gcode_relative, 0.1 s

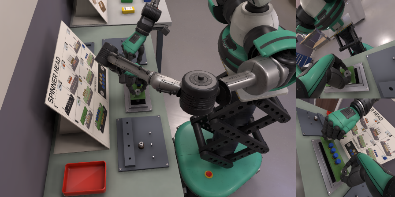R 471 -76 78, -1 0 -100, 81 59 0, 9, tips 15 30 124, 15 64 125, 7 45 63, -10 42 56, -22 42 51. L 472 80 80, 2 -1 -100, 95 31 2, 9, tips 16 -30 124, 16 -64 125, 7 -45 62, -10 -42 56, -22 -42 51. Base. Camera 522 782 808, -9 -67 -74, -99 11 2

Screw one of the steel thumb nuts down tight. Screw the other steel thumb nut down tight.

T1 G91 G1 X0.0 Y0.0 Z0.0 A0.1 B0.1 C-10.9 S0.0
T2 G91 G1 X0.0 Y0.0 Z0.0 A0.0 B0.0 C-12.3 S0.0
